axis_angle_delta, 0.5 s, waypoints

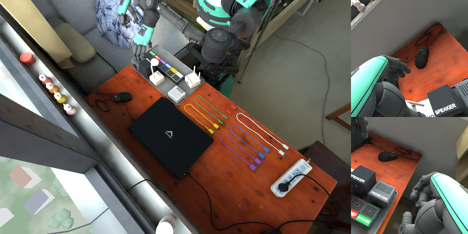R 463 -226 188, -9 37 -93, 97 25 1, 15, tips 17 26 106, 17 68 108, 6 44 74, -10 40 66, -21 39 60. L 513 -10 205, 1 0 -100, -97 -26 -1, 82, tips 15 2 124, 21 -95 125, 4 -95 125, -13 -96 122, -27 -95 107. Base. Camera 736 645 878, -21 -35 -91, -83 56 -3

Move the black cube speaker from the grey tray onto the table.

right position: 0.0 0.2 0.0; rotation: -0.97 0.22 0.07 0.2; gripper: 1.4; index: 0.0 0.0 0.0; middle: 0.0 0.0 -0.1; ring: 0.0 0.0 -0.1; little: 0.0 0.0 0.0
left position: 0.1 0.3 0.0; rotation: -0.99 0.00 0.16 0.2; gripper: 8.2; thumb: 0.0 0.0 0.0; middle: 0.0 0.0 0.0; ring: 0.0 0.0 0.0; little: 0.0 -0.2 -0.1
base: -0.2 -1.2 -3.7
